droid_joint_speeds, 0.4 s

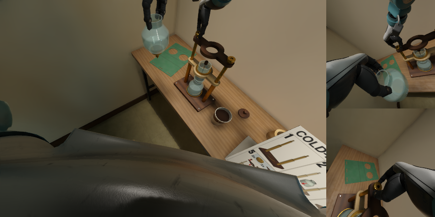R joints 120 13 -114 74 88 -54 54, 623 -38 1086, -1 0 -100, 98 21 -1, 12, tips 15 27 124, 15 64 125, 7 45 63. L joints 116 39 -87 105 79 -77 52, 523 120 1163, 0 0 -100, -96 29 0, 49, tips 15 -12 125, 22 -75 125, 4 -77 126. Torso joints 316. Base. Camera 125 12 1350, 43 9 -90, 20 -98 0

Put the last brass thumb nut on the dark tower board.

[0.00, 0.00, 0.00, 0.00, 0.00, 0.00, 0.00, 0.84, -0.004, -0.034, 0.009, -0.005, 0.034, 0.009, 0.000, 0.000, 0.000, 0.00, 0.00, 0.00, 0.00, 0.00, 0.00, 0.00, 0.65, 0.000, 0.000, 0.000, 0.000, 0.000, 0.000, 0.000, 0.000, 0.000, 0.000, 0.000, 0.000, 0.000]
